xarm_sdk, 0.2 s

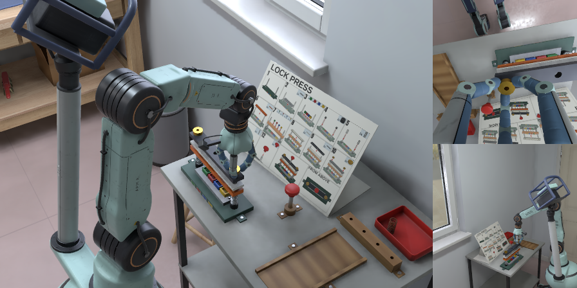R 322 56 967, 0 0 -100, 70 71 0, 23, tips 0 -17 146, 19 10 146, -17 10 146. Base. Camera -353 -783 1990, 45 61 -65, 81 -59 0
arm.set_servo_cartesian([321.8, 56.1, 967.1, 179.9, 0.1, 135.5])
arm.set_gripper_position(136)
arm.move_thumb(0.0, -17.0, 145.7)
arm.move_index(18.9, 10.5, 145.7)
arm.move_middle(-16.8, 10.1, 145.6)
base.move(0.0, 0.0, 0.0)

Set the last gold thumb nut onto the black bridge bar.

arm.set_servo_cartesian([320.2, 57.3, 966.6, 179.9, 0.1, 105.4])
arm.set_gripper_position(47)
arm.move_thumb(0.0, -8.2, 141.8)
arm.move_index(5.9, 4.4, 139.6)
arm.move_middle(-5.8, 4.0, 140.3)
